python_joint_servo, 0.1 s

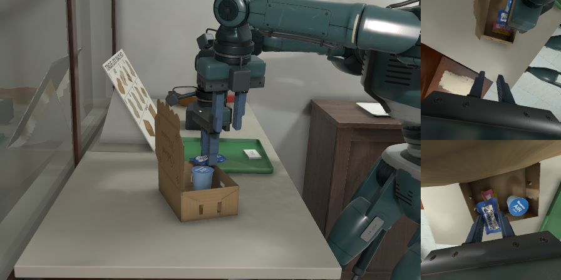R joints 89 13 -95 71 -89 84 -125, 529 -30 123, 0 1 -100, 6 -100 -1, 32. L joints 102 28 -94 72 -73 90 138, 550 136 247, -3 -14 -99, -100 -7 4, 27. Torso joints 369. Base. Camera 839 919 471, -30 -91 -29, -95 30 4
right.servo_j([1.561, 0.219, -1.664, 1.247, -1.546, 1.472, -2.173])
right.gripper.move(0.032)
left.servo_j([1.788, 0.491, -1.645, 1.254, -1.276, 1.578, 2.410])
left.gripper.move(0.027)
torso.move(0.369)
base.move(0.000, 0.000, 0.000)

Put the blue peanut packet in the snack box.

right.servo_j([1.555, 0.221, -1.668, 1.250, -1.552, 1.463, -2.171])
right.gripper.move(0.031)
